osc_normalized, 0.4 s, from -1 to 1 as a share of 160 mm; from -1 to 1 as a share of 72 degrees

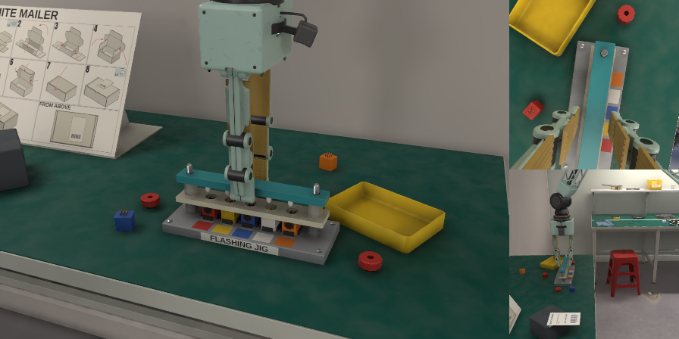R 736 -399 92, 0 0 -100, -100 0 0, 45. Camera 109 -652 416, 84 33 -42, 36 -93 -1

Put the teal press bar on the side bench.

[-0.001, -0.001, 0.000, 0.000, 0.000, 0.000, 0.75]
